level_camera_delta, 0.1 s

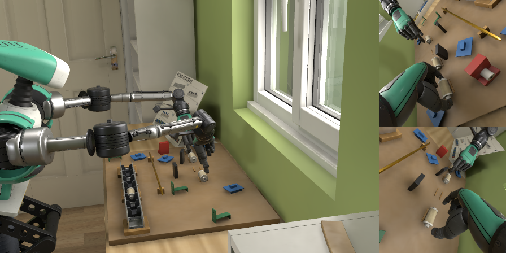R 27 616 1520, 16 99 3, -18 0 98, 44, tips 15 6 125, 15 87 125, 6 44 74, -10 40 66, -21 39 60. L -32 648 1794, 14 99 3, -19 0 98, 35, tips 15 -12 124, 15 -80 126, 6 -43 74, -10 -40 66, -21 -39 60. Base. Camera 686, -1 30 96, 100 4 0

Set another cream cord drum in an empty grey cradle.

R500500500500500500499t500500500i500500500m500500500r500500500l500500500 L500500500500500500484t501497500i500503500m500500500r500500500l500500500 B500500500
